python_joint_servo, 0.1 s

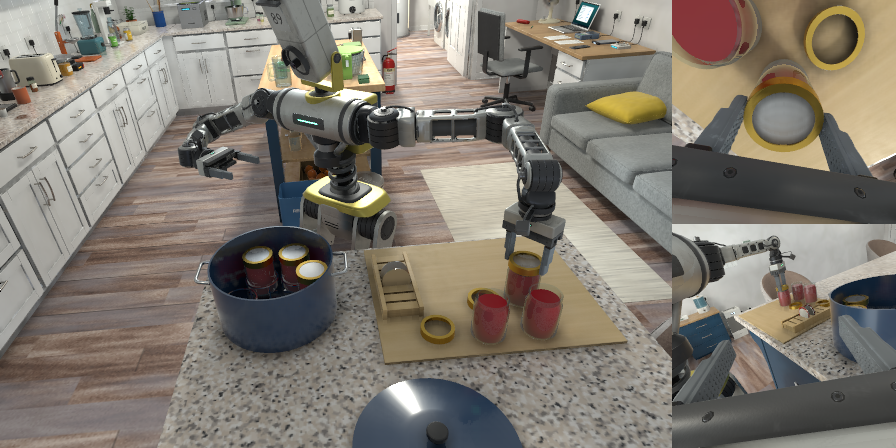R joints 23 67 -33 126 -27 52 -83, 298 -92 1129, -14 99 0, 99 14 1, 104. L joints 83 119 -84 87 -86 90 138, 157 661 1029, 0 0 -100, -18 -98 0, 71. Torso joints 465. Base. Camera 1036 888 1664, -64 -56 -53, -63 78 -7
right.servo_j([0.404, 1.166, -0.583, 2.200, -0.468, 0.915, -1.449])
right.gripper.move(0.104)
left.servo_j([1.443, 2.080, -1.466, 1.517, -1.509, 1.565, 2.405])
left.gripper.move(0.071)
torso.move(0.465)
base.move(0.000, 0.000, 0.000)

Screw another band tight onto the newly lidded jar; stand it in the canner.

right.servo_j([0.419, 1.166, -0.583, 2.206, -0.469, 0.910, -1.432])
left.servo_j([1.438, 2.079, -1.466, 1.511, -1.505, 1.561, 1.920])
left.gripper.move(0.061)
torso.move(0.461)
